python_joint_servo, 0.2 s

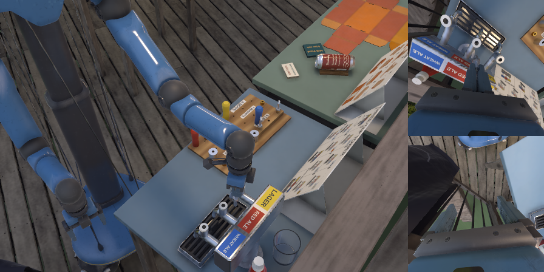R joints -7 9 104 0 -113 7, 478 -165 150, 0 0 -100, 0 100 0, 94. L joints 4 58 48 0 -107 37, 720 263 310, -1 0 -100, -65 76 1, 8. Torso joints 833. Base. Camera 1244 -154 1341, -56 33 -76, 54 84 -4
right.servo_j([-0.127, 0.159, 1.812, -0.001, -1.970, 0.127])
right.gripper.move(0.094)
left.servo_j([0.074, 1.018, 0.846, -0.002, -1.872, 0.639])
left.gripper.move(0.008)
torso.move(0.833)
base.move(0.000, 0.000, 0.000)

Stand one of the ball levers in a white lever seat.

left.servo_j([-0.008, 1.041, 0.824, 0.002, -1.871, 0.721])
left.gripper.move(0.005)
